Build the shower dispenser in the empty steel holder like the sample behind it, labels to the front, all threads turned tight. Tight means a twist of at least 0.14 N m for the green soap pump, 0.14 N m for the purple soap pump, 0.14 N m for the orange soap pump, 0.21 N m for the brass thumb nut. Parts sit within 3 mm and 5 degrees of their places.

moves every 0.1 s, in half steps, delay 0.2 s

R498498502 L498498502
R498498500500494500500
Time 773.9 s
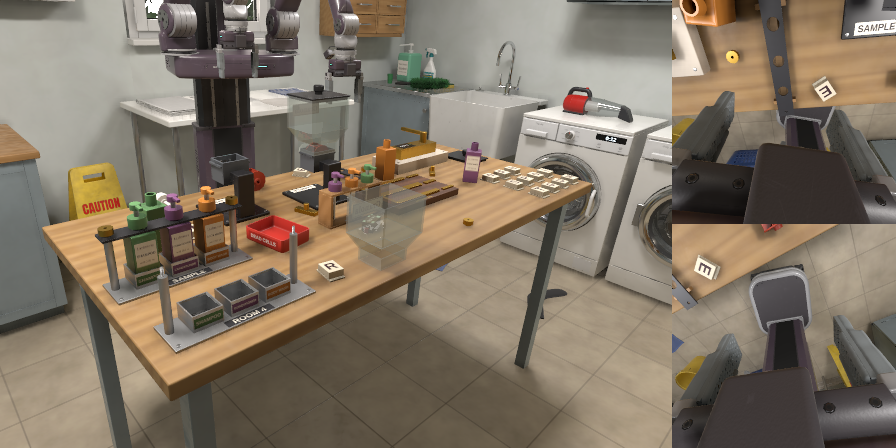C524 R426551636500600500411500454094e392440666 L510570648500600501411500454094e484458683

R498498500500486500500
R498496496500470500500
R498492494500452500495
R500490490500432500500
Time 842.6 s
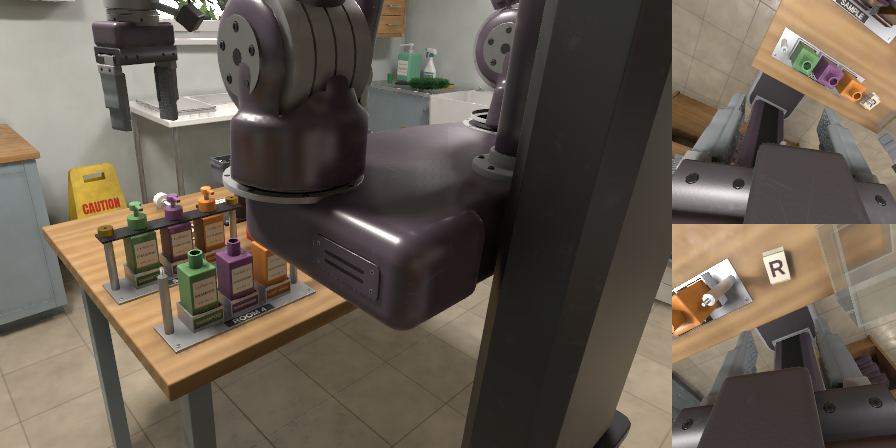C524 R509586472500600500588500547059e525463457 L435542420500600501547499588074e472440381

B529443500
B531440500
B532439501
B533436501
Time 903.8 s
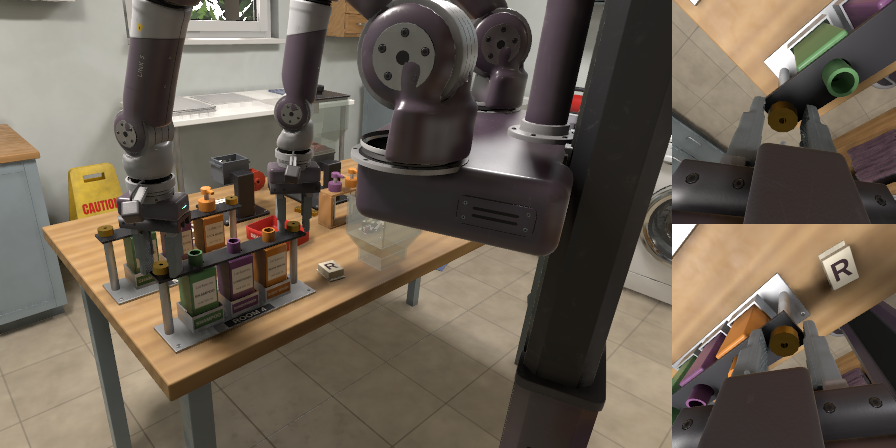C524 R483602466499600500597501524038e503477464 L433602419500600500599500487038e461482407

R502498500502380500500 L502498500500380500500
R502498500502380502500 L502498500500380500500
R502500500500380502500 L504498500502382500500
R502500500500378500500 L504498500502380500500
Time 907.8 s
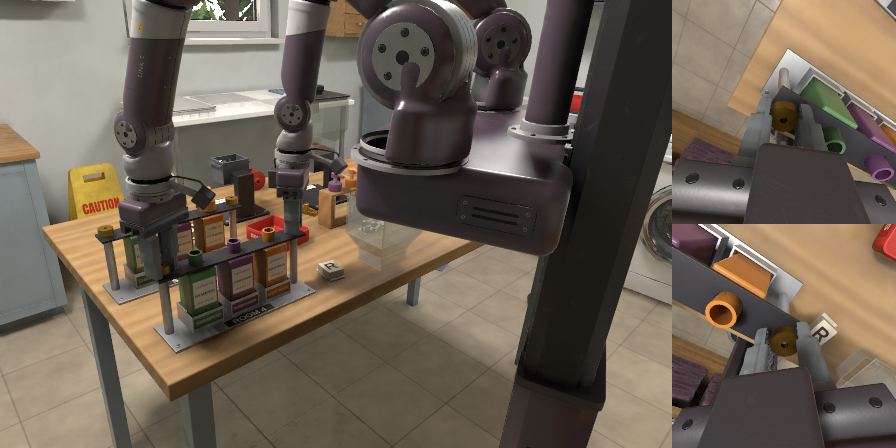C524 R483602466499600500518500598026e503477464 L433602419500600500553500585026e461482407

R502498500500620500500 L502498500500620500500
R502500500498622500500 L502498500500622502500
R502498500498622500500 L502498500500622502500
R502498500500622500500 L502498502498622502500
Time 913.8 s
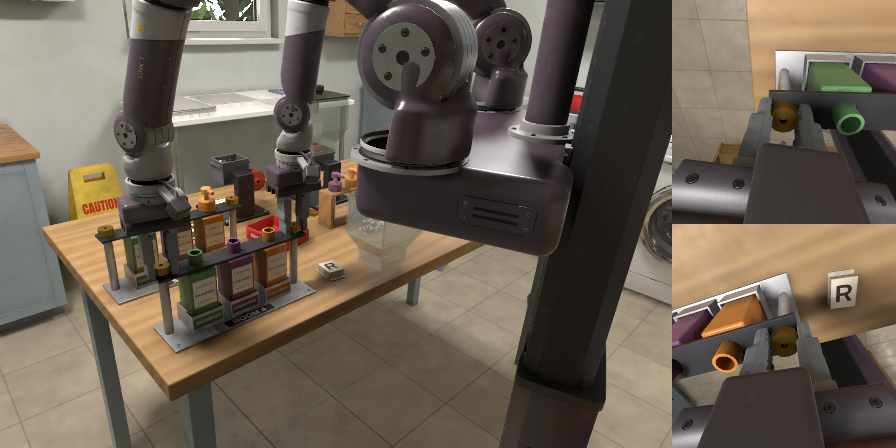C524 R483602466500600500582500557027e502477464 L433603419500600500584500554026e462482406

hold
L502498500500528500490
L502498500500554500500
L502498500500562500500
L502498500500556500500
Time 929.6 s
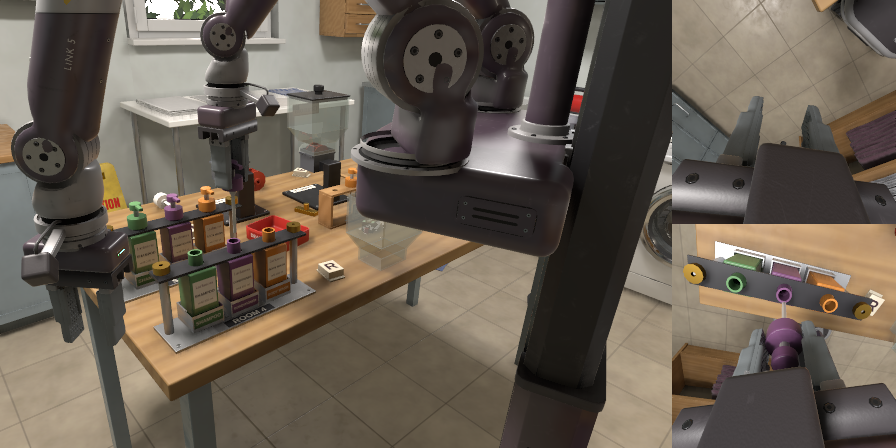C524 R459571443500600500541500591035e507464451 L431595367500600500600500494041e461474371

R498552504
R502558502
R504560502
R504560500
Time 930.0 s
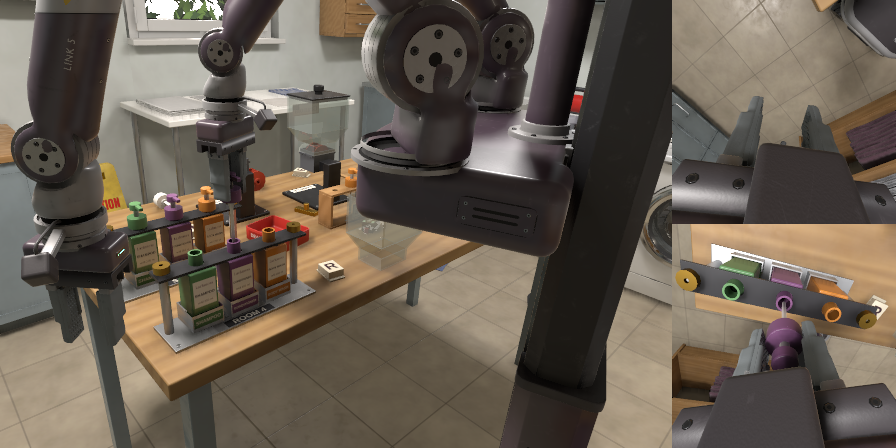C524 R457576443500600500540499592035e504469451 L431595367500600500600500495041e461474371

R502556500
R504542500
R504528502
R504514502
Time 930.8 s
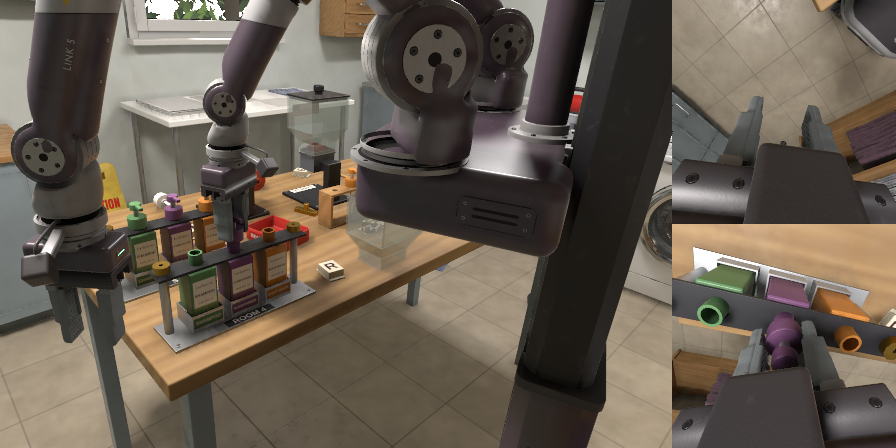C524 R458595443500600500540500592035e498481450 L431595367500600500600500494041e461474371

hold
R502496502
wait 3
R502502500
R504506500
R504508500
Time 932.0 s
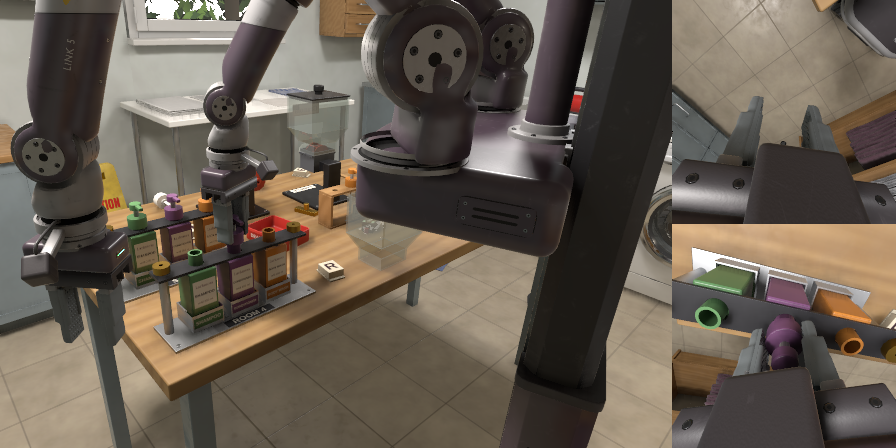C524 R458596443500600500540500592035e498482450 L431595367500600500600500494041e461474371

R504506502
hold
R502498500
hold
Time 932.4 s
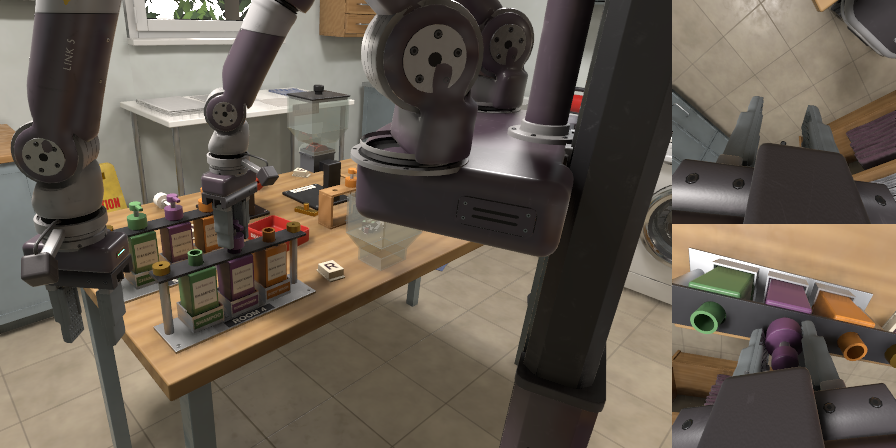C524 R458598443500600500540500592035e497484450 L431595367500600500600500494041e461474371

hold
hold
hold
hold
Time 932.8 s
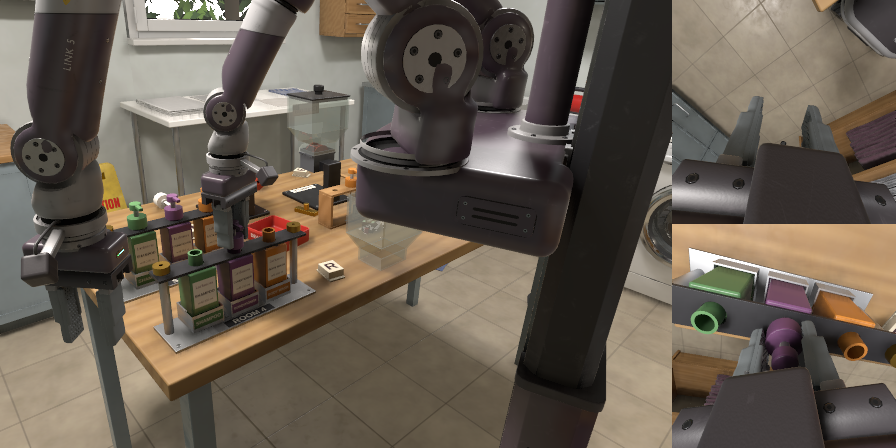C524 R458598443500600500540500592035e497484449 L431595367500600500600500494041e461474371

R504498502500528500500
R502500502500558500500
R502500500500588500500
R502500500500606500500
R502500500500616502500
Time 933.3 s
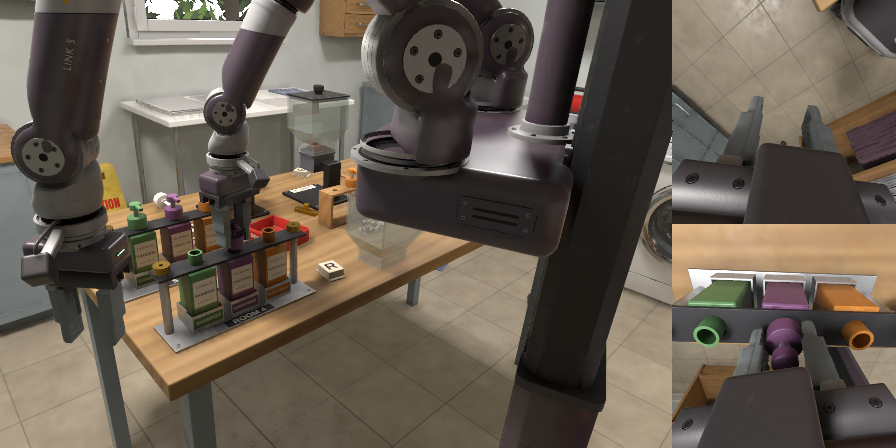C524 R458598444500600500563500578035e497484450 L431595367500600500600500494041e461474371

R502500500500616500500
R502500500500618500500
R502500500500618500500
R502500502500618500500
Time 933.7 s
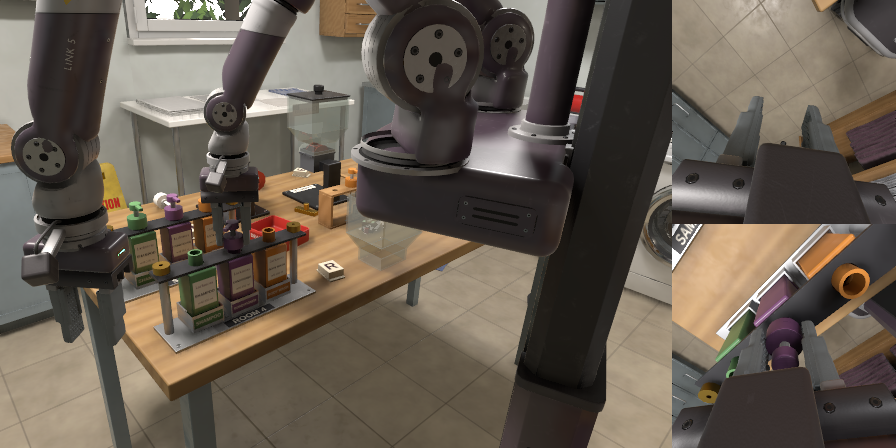C524 R458598444500600500600500507035e497484450 L431595367500600500600500494041e461474371

R502500502500618500500
R502500502500620500500
R502500502500610500500
R502500502500570500500
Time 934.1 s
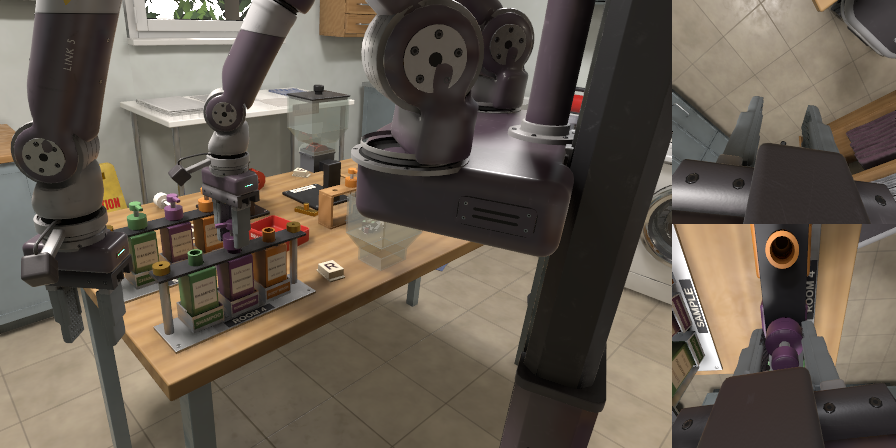C524 R458598444500600500578500437035e497484450 L431595367500600500600500494041e461474371

hold
R502500502500504500500
hold
hold
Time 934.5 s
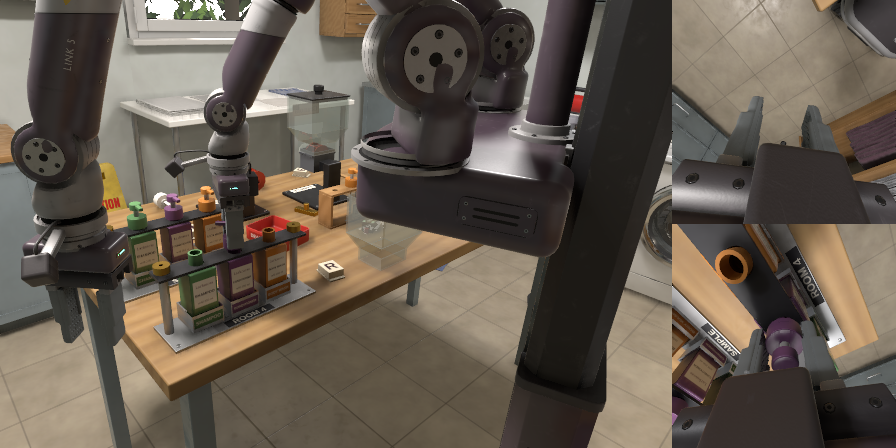C524 R458599444500600500535500406035e497484450 L431595367500600500600500495041e461474371

R502498502500500500500
hold
hold
hold
R502498502500498500531
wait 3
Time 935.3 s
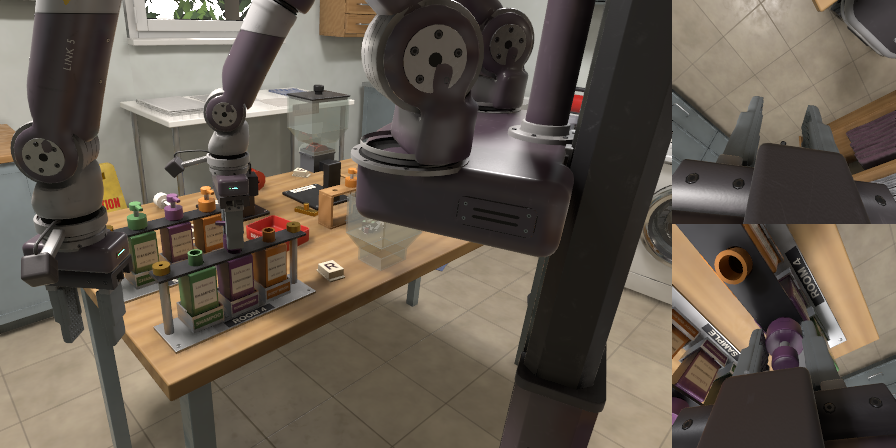C524 R458599444500600500535500406036e497484450 L431595367500600500600500494041e461474371

R504498500500498500509
R504496500500478502500
R502494500500450502500
R502492500500418500500
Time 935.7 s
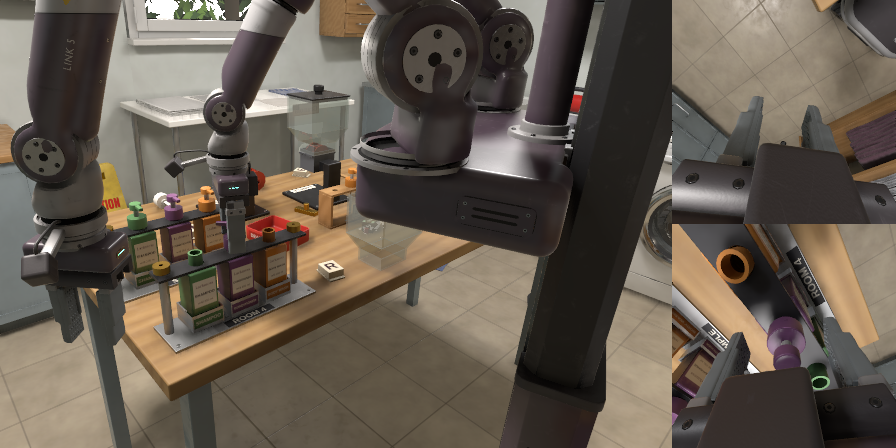C524 R458599444500600500536500407075e497484450 L431595367500600500600500494041e461474371

R504494500500396500500
R504496502500384500500
R504498502500380500500
R502498500500380500500
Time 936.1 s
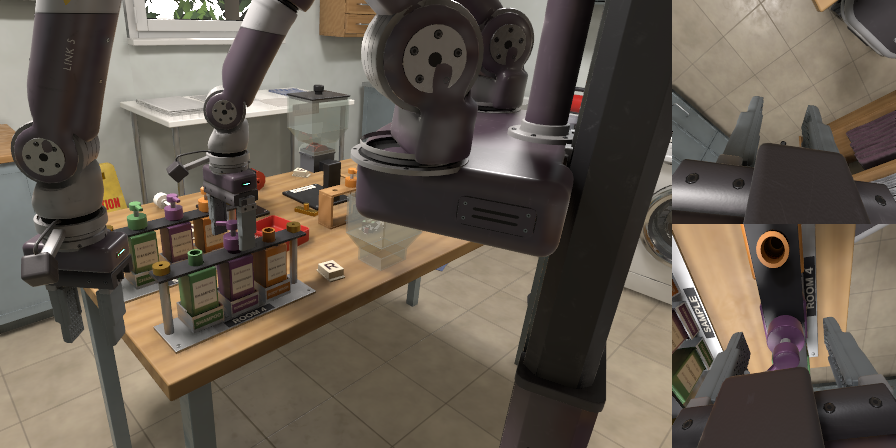C524 R458597444500600500578500437075e498483450 L431595367500600500600500494041e461474371

R502498500500380500500
R504498502498382500500
R504498502498380500500
R502498502500378500500
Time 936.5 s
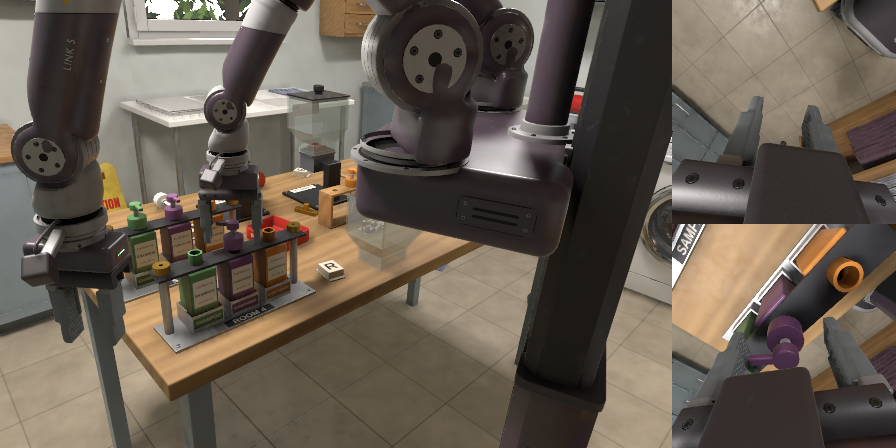C524 R457597444500600501598500519075e498483450 L431595367500600500600500494041e461474371

R502498500500378500500
R504500500500380500500
R504500500500380500500
R502498500500380502500
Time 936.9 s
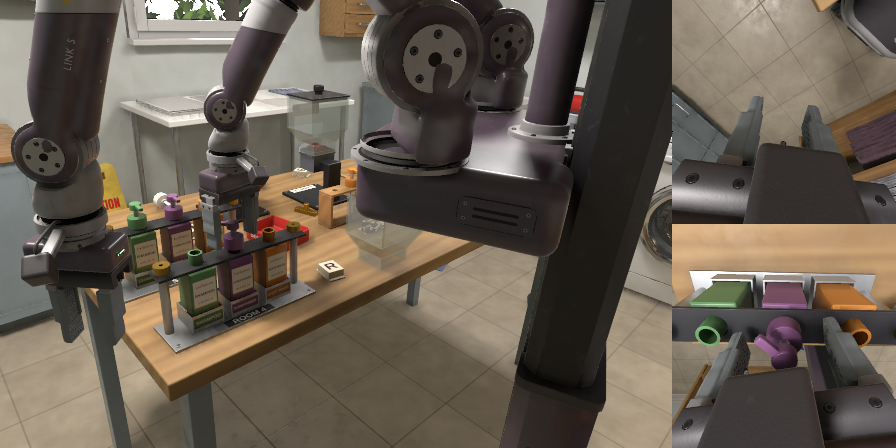C524 R458597444500600500549500587075e498483450 L431595367500600500600500494041e461474371

R502498502500380502500
R502498502500380500500
R502498502500380500500
R502498500500380500500
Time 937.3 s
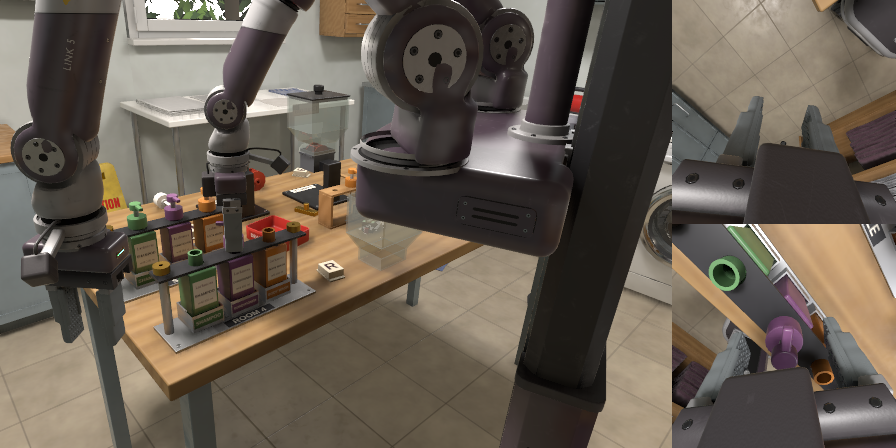C524 R458597444500600500476500597075e498483450 L431595367500600500600500494041e461474371

R504498500500380500500
R504498500500382500500
R502498502500380502500
R502498502500380502500
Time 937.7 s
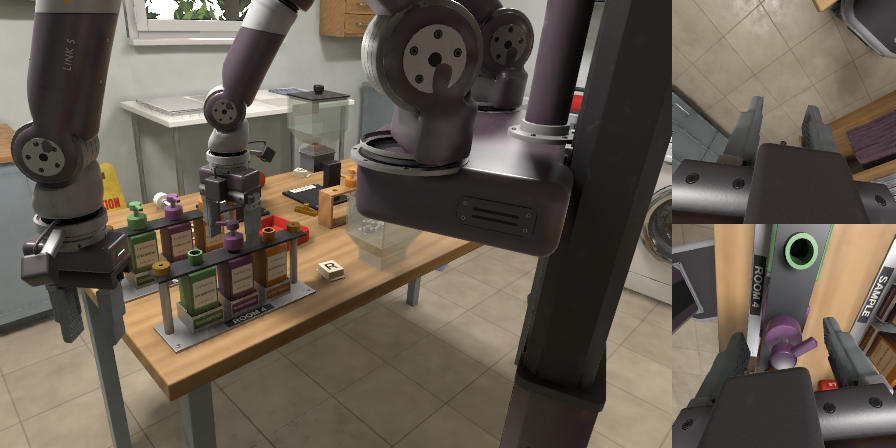C524 R458597444500600500406500535075e498483450 L431595367500600500600500494041e461474371

R502498500500380500500
R504498500500380500500
R502498500500380500500
R502498502500380502500
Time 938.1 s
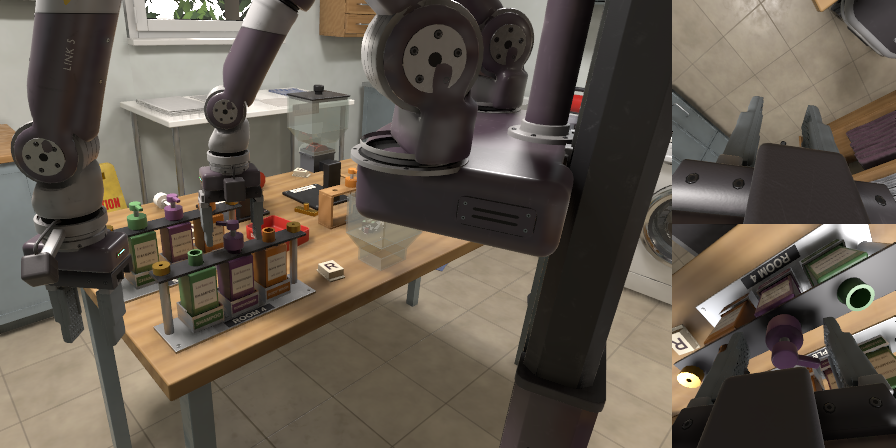C524 R458597444500600500413500451075e498483450 L431595367500600500600500494041e461474371

R502500502498384500491
R504502502500418500500
R502504500500466500464
R502504500
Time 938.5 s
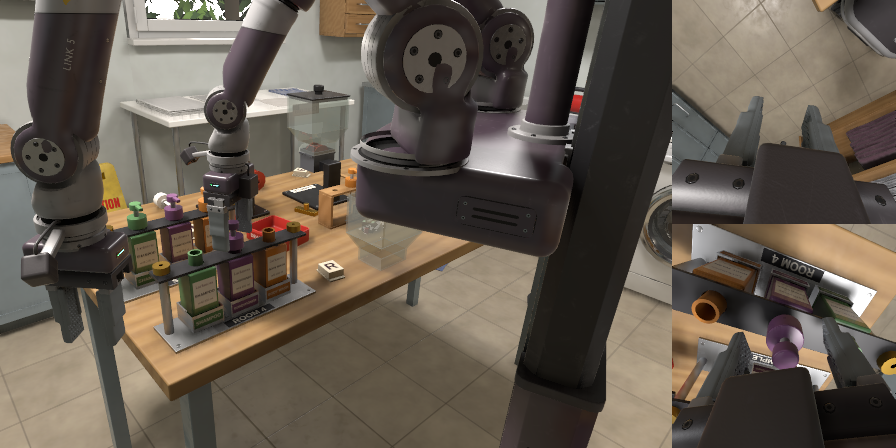C524 R458598444500600500480500402066e498483450 L431595367500600500600500494041e461474371

hold
hold
hold
R504500502500522502500
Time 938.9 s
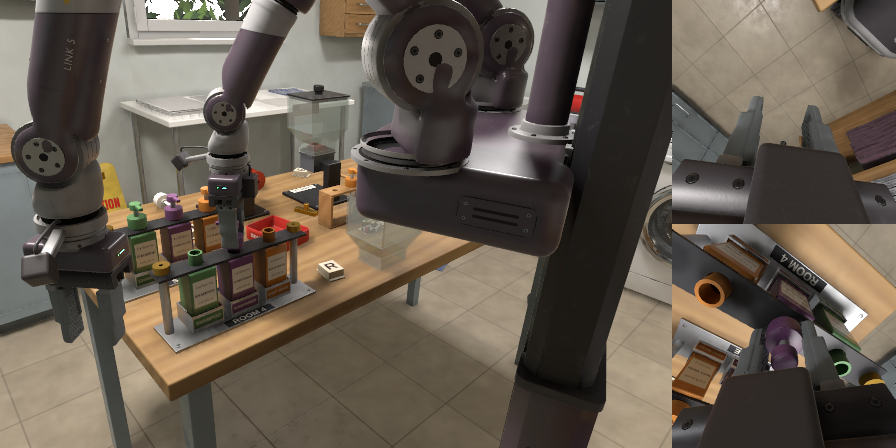C524 R458598444500600500496500400035e497484450 L431595367500600500600500494041e461474371

R504500500500552502500
R504500500500584500500
R502500500500606500500
R502500502498616500500
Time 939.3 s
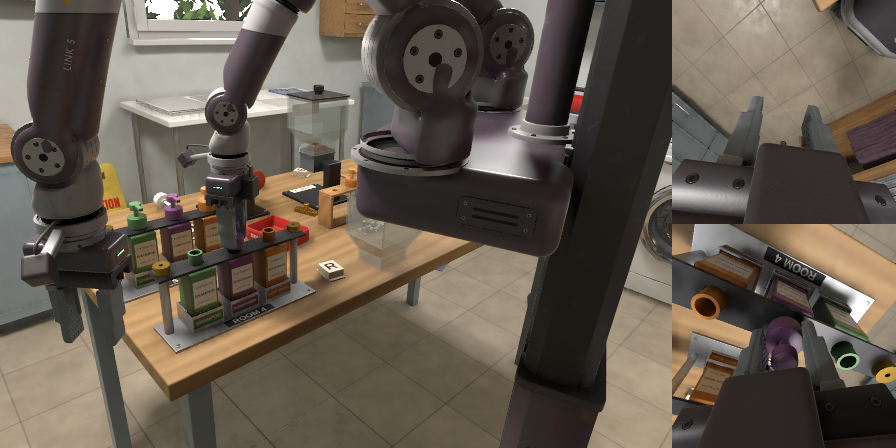C524 R458598444500600501472500404035e498484450 L431595367500600500600500494041e461474371

R502500502498618500500
R502500500500620500500
R502500500500620500500
R502500500500620500500
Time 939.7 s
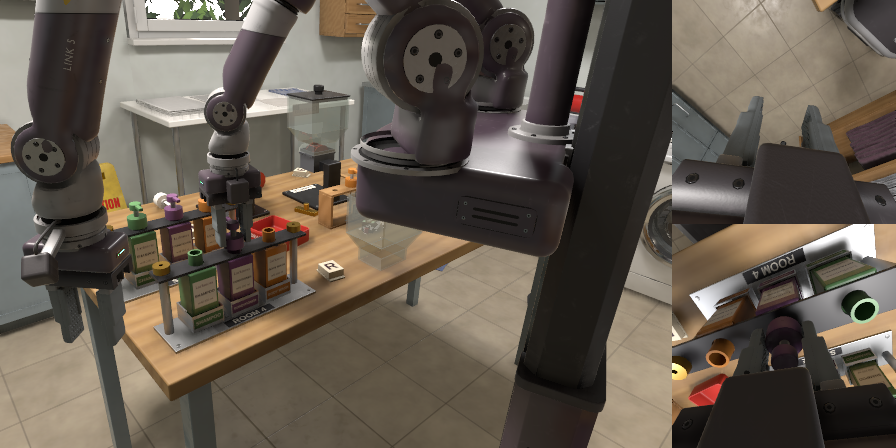C524 R458598444500600500415500447035e498484450 L431595367500600500600500494041e461474371

R502500502500620500500
R502500502500620500500
R502500502500622500500
R502500500500622500500
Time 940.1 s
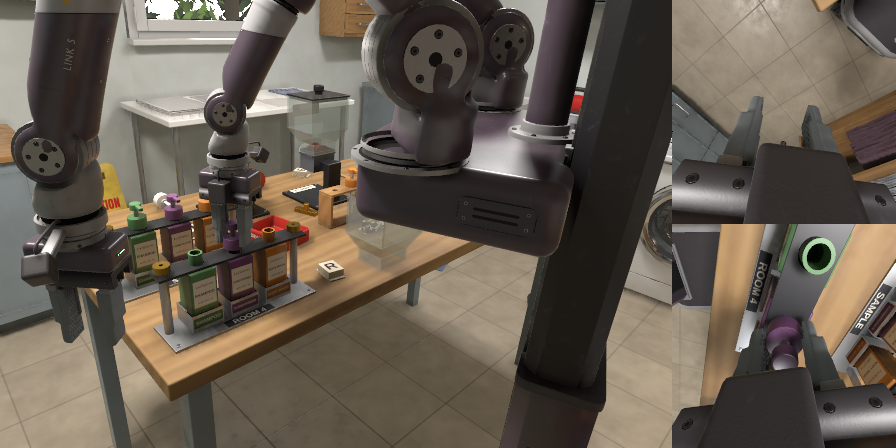C524 R458598444500600500408500540035e497484450 L431595367500600500600500494041e461474371

R502500500500620500500
R502500502500620500500
R502500502500620500500
R502500502502620500500
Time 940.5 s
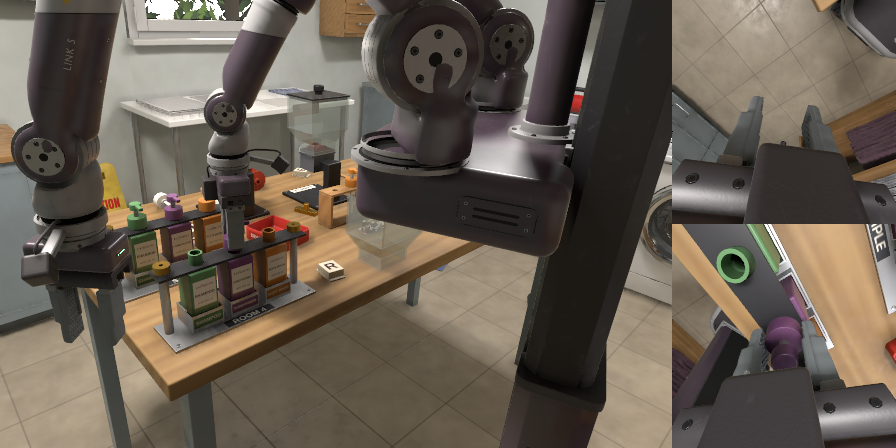C524 R458599444500600500471500596035e497484450 L431595367500600500600500494041e461474371

R502500502502620500500
R502500502500622500500
R502500502500620500500
R502500502500620500500
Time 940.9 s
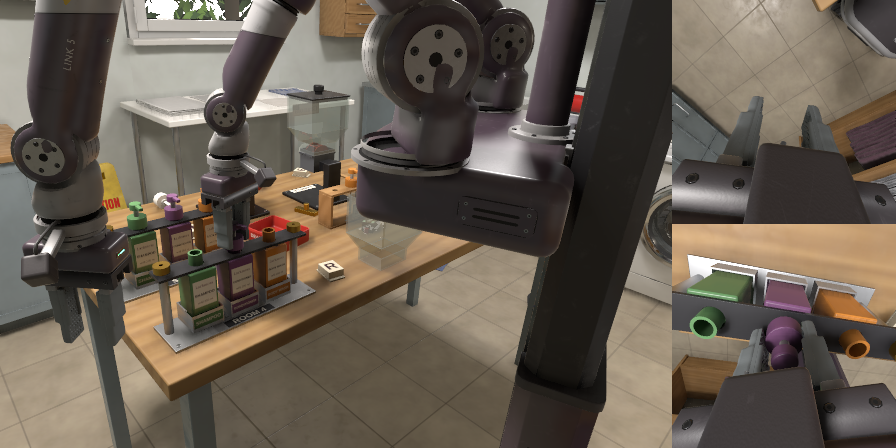C524 R458599444500600500554500584035e497484450 L431595367500600500600500495041e461474371

R502500502500620500500
R502500502500620500500
R502500502500620500500
R502500502500620500500
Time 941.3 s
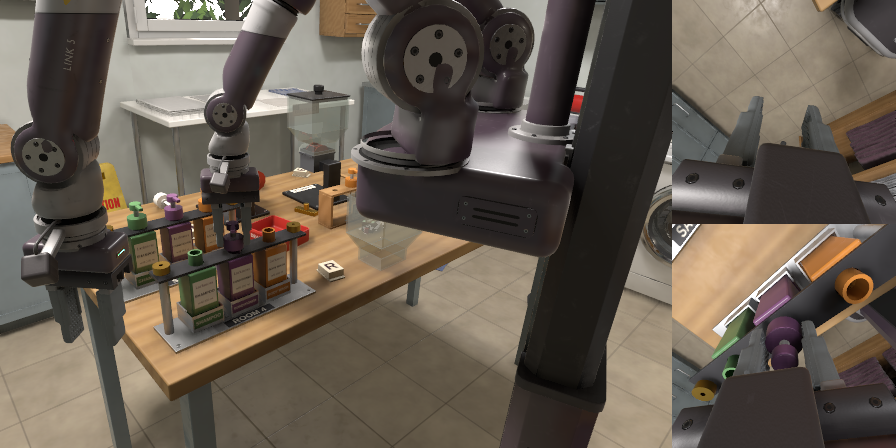C524 R458599444500600500599500512035e497484450 L431595367500600500600500494041e461474371

R502500502500620500500
R504500502500620500500
R504500502500616500500
R504500502500580500500
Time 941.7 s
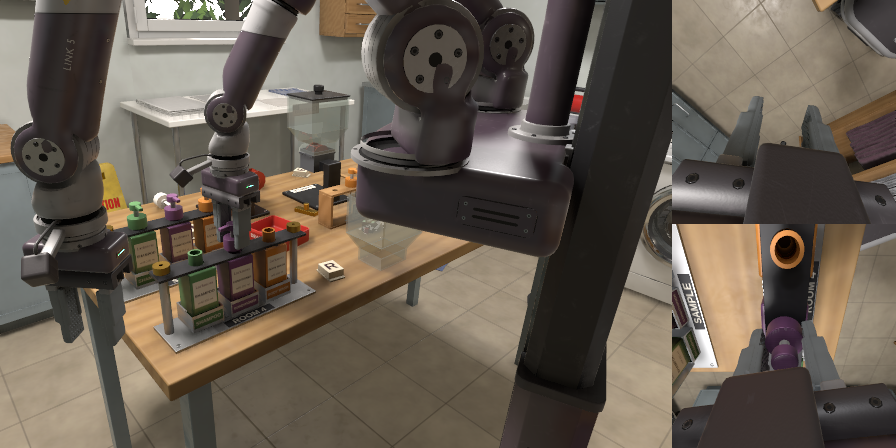C524 R458599444500600500581500441035e497484450 L431595367500600500600500494041e461474371

R502500502500536500500
hold
hold
R502500500500500500531
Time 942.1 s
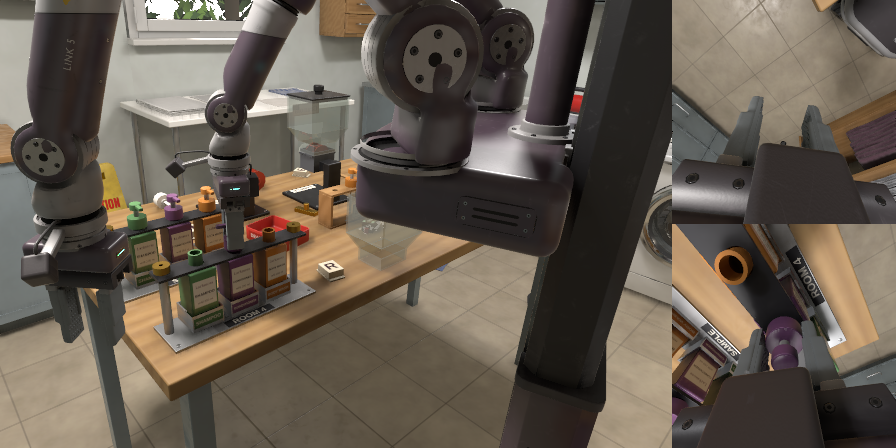C524 R458599444500600500535500406035e497484450 L431595367500600500600500494041e461474371

hold
hold
hold
R504498500500498500509
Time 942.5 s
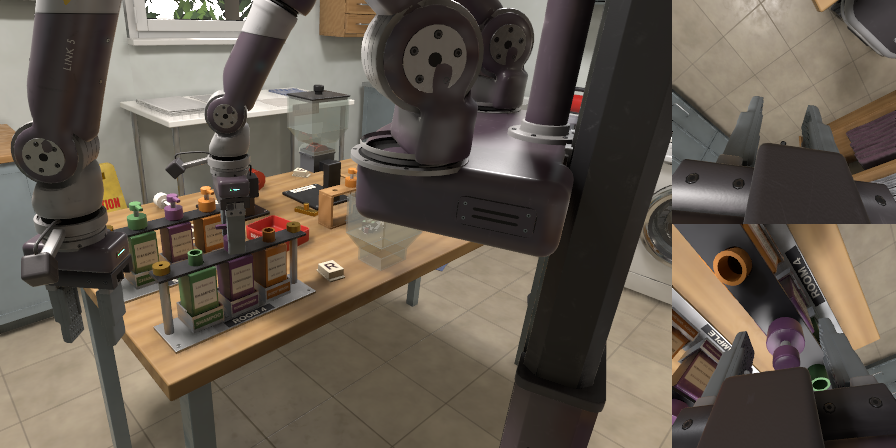C524 R458599444500600500534500406066e497485450 L431595367500600500600500494041e461474371

R504496500500476500500
R504494502500448500500
R504492502500418500500
R504494500500396500500
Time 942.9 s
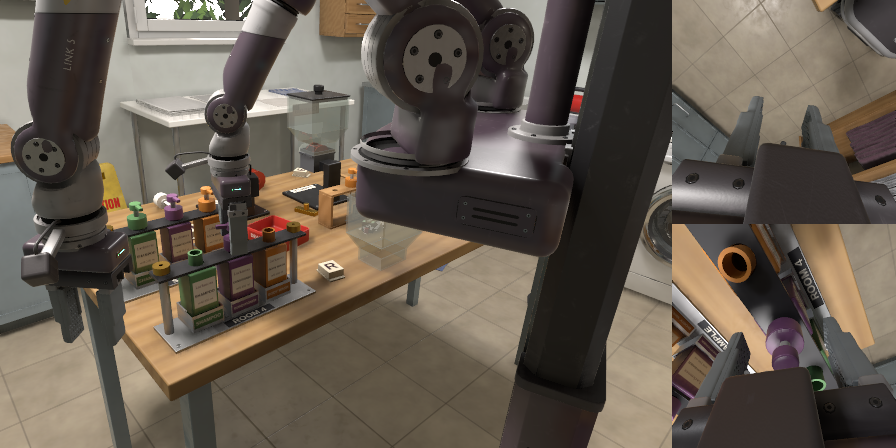C524 R458599444500600500540500408075e497484450 L431595367500600500600500494041e461474371

R504496500500384500500
R502498500500380500500
R502498500500380500500
R502498500500380502500
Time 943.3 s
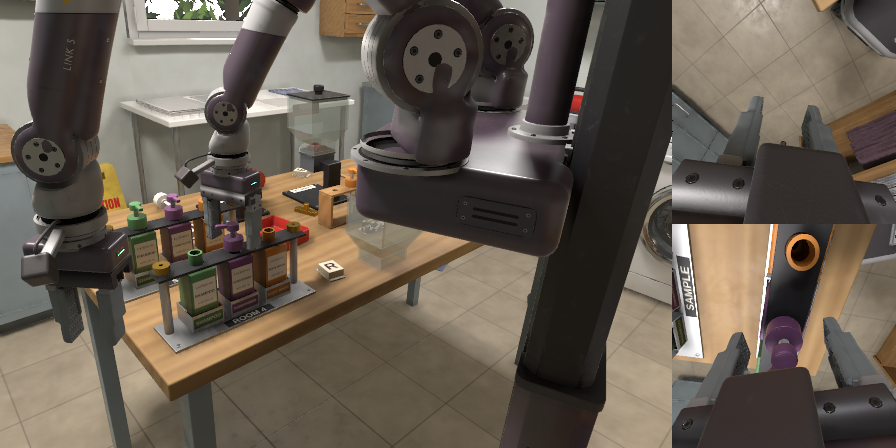C524 R458598444500600500594500465075e498484450 L431595367500600500600500494041e461474371

R504498502500380502500
R504500502500380500500
R502498502500382500500
R502498500500382500500
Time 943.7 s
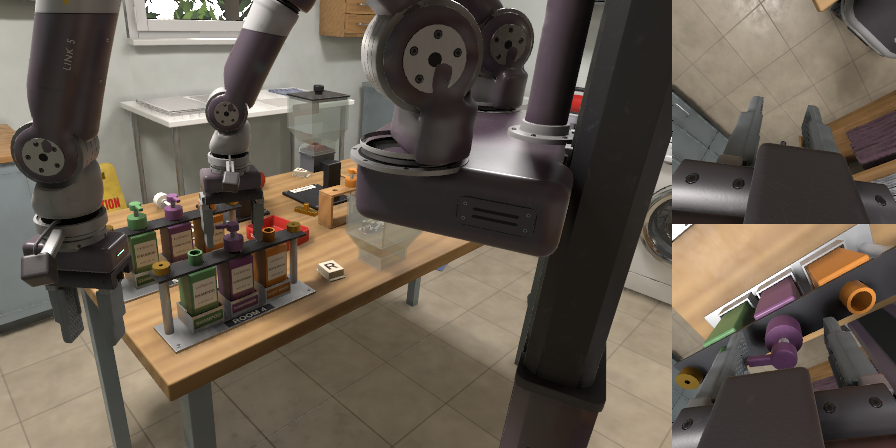C524 R458598444499600500587500550075e498484450 L431595367500600500600500494041e461474371

R504498500500382500500
R504500500500380500500
R502498502500380500500
R502498502500380500500
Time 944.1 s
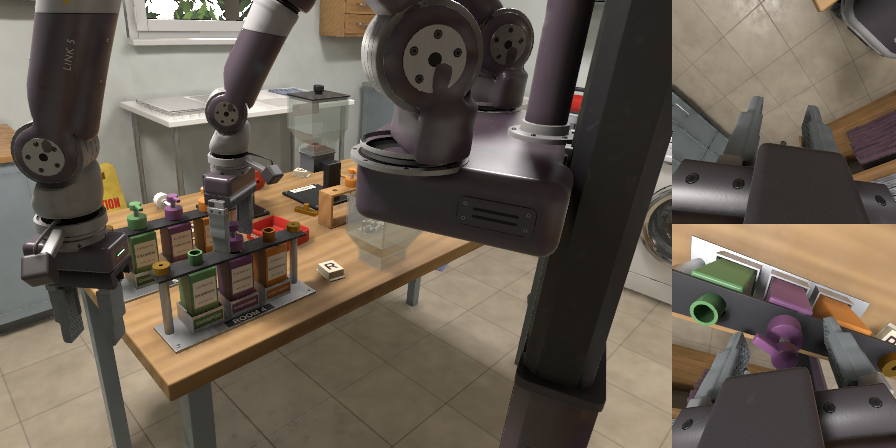C524 R458598443500600500519500598075e498484450 L431595367500600500600500494041e461474371

R502498502500382500500
R504498500500382500500
R504498500500378500500
R502498500500380500500
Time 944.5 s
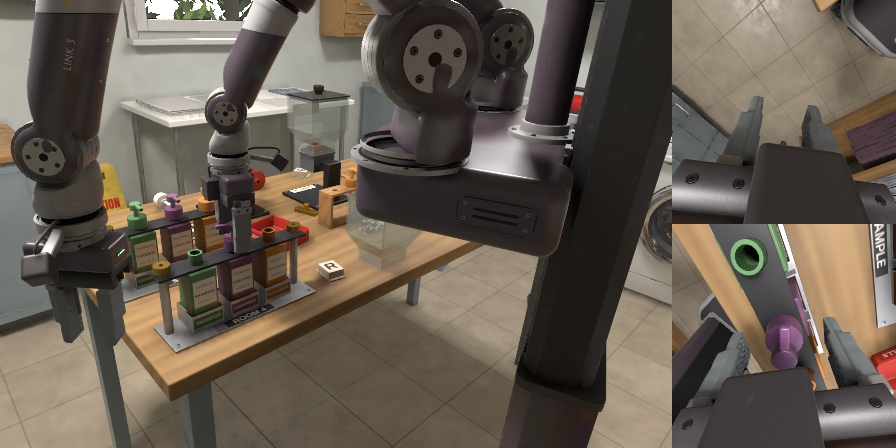C524 R458598444500600500438500578075e498484450 L431595367500600500600500494041e461474371

R502498502500380502500
R502498502500380502500
R504498502500380500500
R502498500500380500500
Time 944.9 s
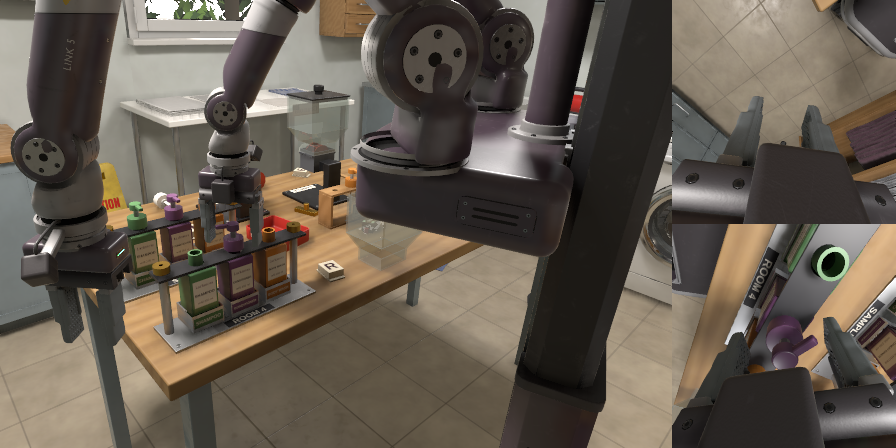C524 R458598444500600500400500503075e498484450 L431595367500600500600500494041e461474371

R502498500500382500500
R504500500500382502500
R504500500500380502500
R504500502500384500491
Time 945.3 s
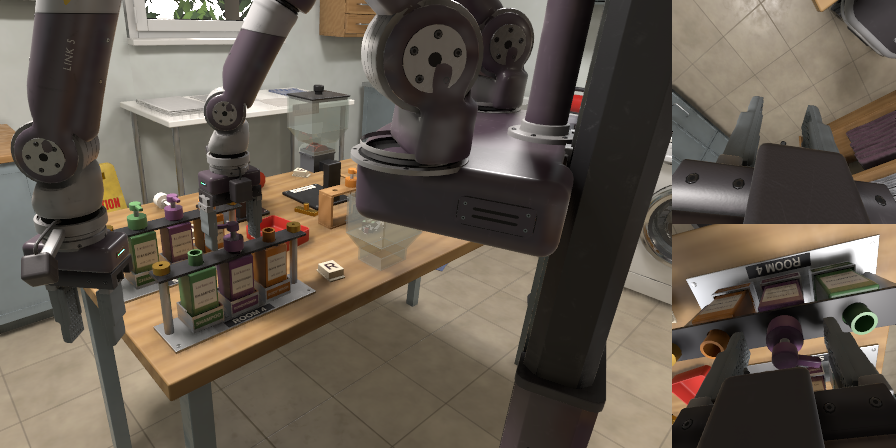C524 R458598444500600500425500434075e498484450 L431595367500600500600500494041e461474371

R502502502500418500500
R502504502500464500460
R502504500500494500460
R502500500500500500486
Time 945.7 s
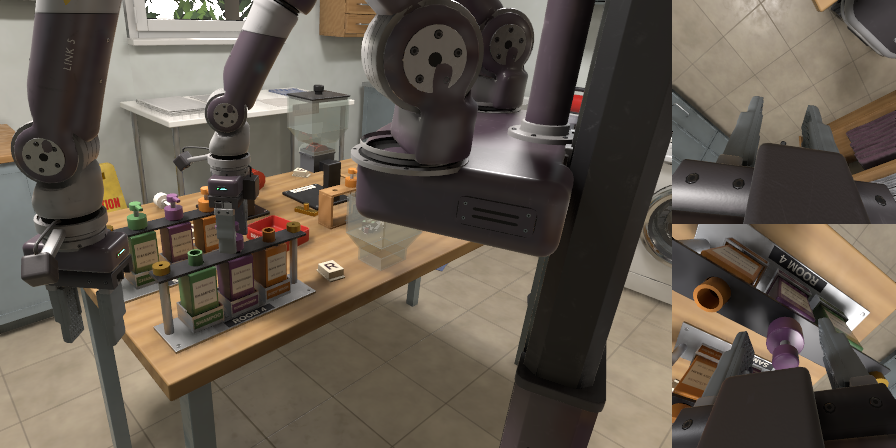C524 R458599444500600500495500400053e498484450 L431595367500600500600500494041e461474371

hold
R504500500498502500500
R502500500498524500500
R502500500500552500500
R504500500500582500500
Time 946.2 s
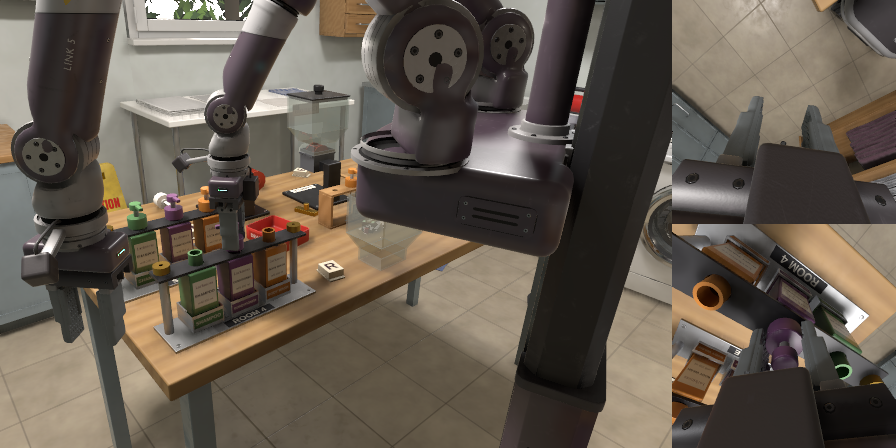C524 R458599444500600501496501400035e498485450 L431595367500600500600500494041e461474371

R504500500500604502500
R502500502500614500500
R502500502498618500500
R502500502500618500500
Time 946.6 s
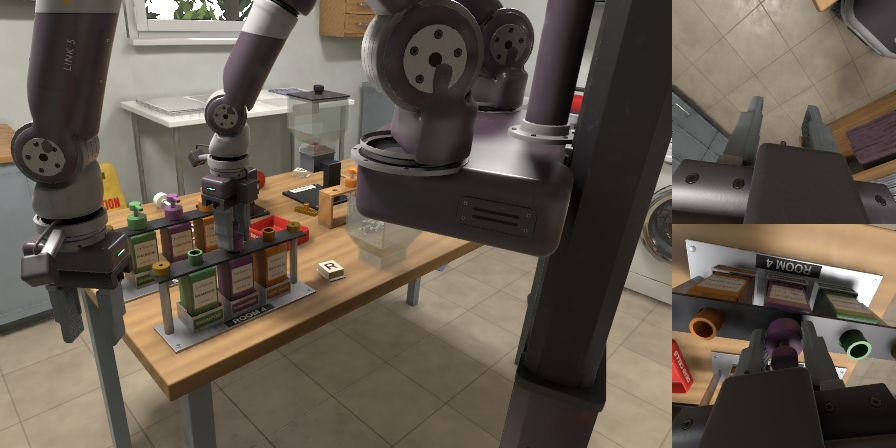C524 R458599444500600501454501411035e498485450 L431595367500600500600500494041e461474371

R502500500500620500500
R502500500500618500500
R504500502500620500500
R504500502500618500500
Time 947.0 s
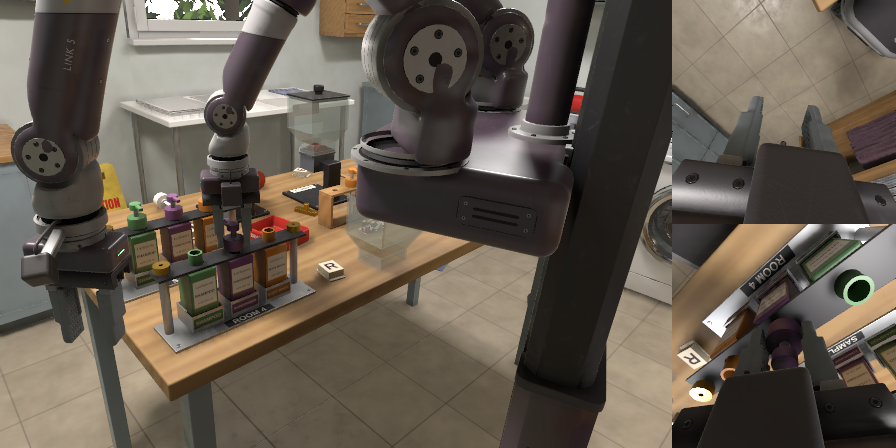C524 R458599443500600500401500486035e497485450 L431595367500600500600500494041e461474371

R504500502500618500500
R504500502502620500500
R504500502502620500500
R502500502500618500500
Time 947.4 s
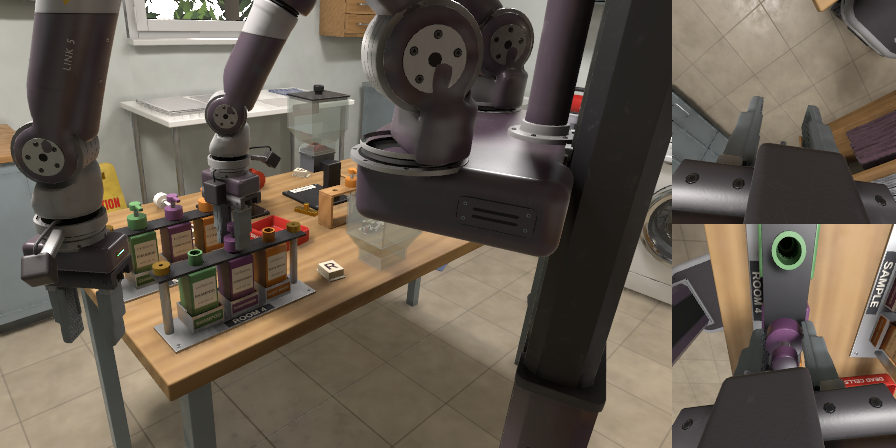C524 R458599444500600500418500557035e498485450 L431595367500600500600500494041e461474371

R502500502500618500500
R502500502500618498500
R504500500500618500500
R504500500500620500500
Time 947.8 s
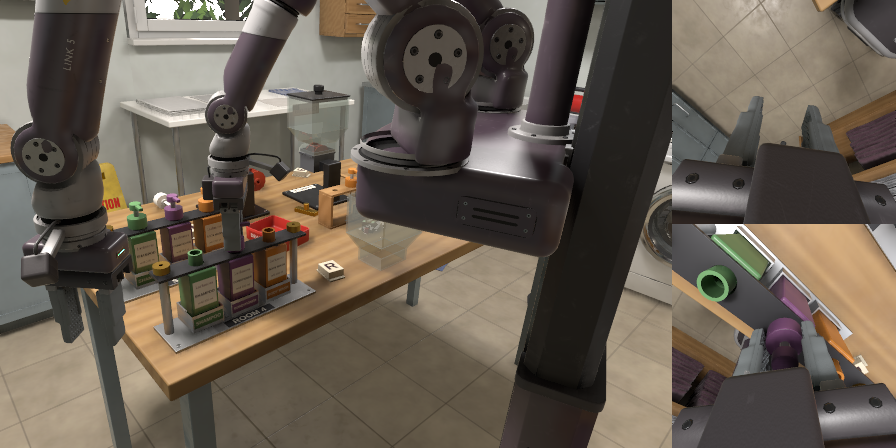C524 R458599444500600500500500600035e498485450 L431595367500600500600500494041e461474371

R504500500500616500500
R504500502500596498500
R504500502500570498500
R504500500500550500500
